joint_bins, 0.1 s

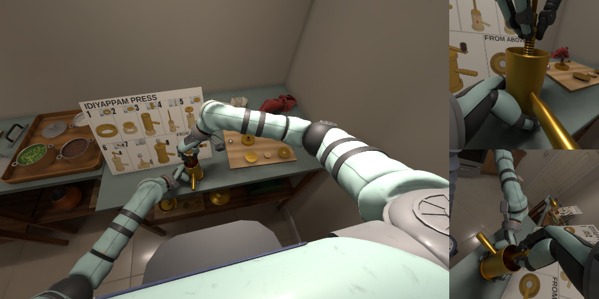R joints 54 28 -59 91 96 -70 -10, 411 32 140, 0 0 -100, -1 100 0, 6, tips 12 29 104, 20 48 106, 5 47 106. L joints 9 19 -33 88 64 -34 31, 406 23 17, -9 -77 -63, -99 12 -1, 53, tips 13 -8 104, 21 -70 105, 6 -78 105. Torso joints 363. Base. Head -13 54. Camera 76 -14 662, 55 -13 -83, -22 -98 1

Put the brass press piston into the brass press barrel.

128 128 128 128 128 128 128 32 128 127 128 128 129 128 128 128 128 128 128 128 128 128 128 128 123 128 128 128 128 128 128 128 128 128 128 128 128 128 128 128
